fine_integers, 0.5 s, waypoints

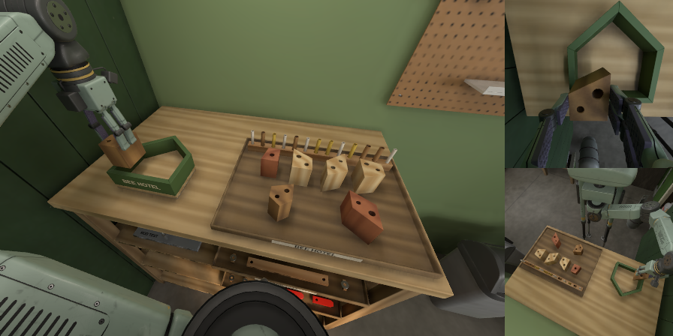R 627 367 161, 1 0 -100, -19 -98 -1, 55. Base. Head 2 45. Camera 238 3 450, 71 2 -70, 3 -100 0
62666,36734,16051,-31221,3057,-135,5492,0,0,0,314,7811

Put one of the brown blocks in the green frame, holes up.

62666,36734,11251,-31342,3074,112,4521,-45,-18,-1,322,7809
